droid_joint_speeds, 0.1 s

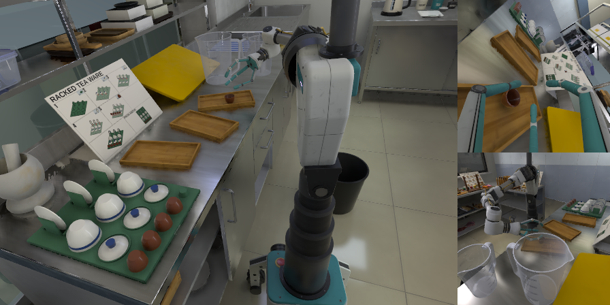R joints 125 123 -111 78 142 -86 -26, 317 -646 960, 70 63 -34, 71 -53 47, 63, tips 0 -38 200, 33 19 200, -33 18 200. Torso joints 338. Base. Camera 147 618 1475, 13 -80 -59, -99 -10 -9

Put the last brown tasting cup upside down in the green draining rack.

[0.27, -0.20, -0.47, -0.40, 0.04, -0.22, -0.38, 0.61, 0.000, -0.043, 0.000, 0.038, 0.018, 0.000, -0.037, 0.029, -0.001, 0.000, 0.000, 0.000, 0.00]
